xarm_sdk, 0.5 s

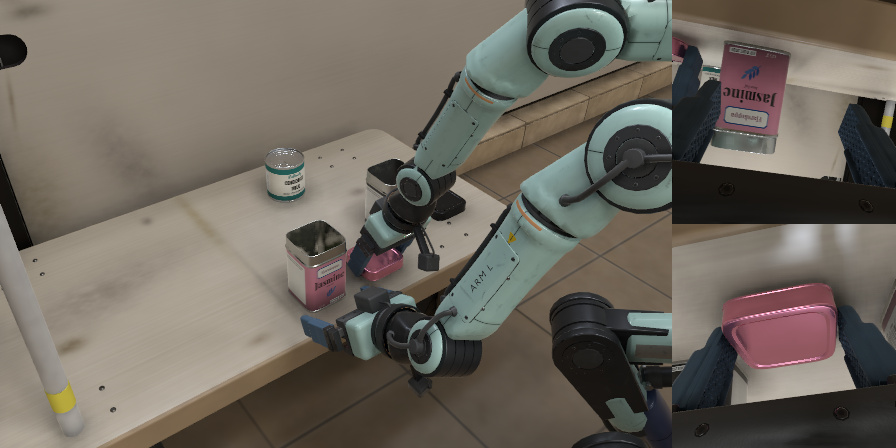R 460 -320 275, 30 -30 -91, 70 72 0, 81. L 496 -141 313, 62 -63 -46, 71 70 0, 94. Camera 399 497 942, 13 -79 -59, -99 -16 0
right.set_servo_cartesian([460.5, -319.9, 274.8, -179.8, 24.9, 135.7])
right.set_gripper_position(731)
left.set_servo_cartesian([495.5, -140.8, 313.2, 179.8, 62.7, 134.4])
left.set_gripper_position(850)

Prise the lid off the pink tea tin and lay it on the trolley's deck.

right.set_servo_cartesian([460.7, -320.3, 267.4, -179.9, 25.0, 135.2])
right.set_gripper_position(641)
left.set_servo_cartesian([500.0, -135.7, 311.8, 179.8, 61.8, 134.9])
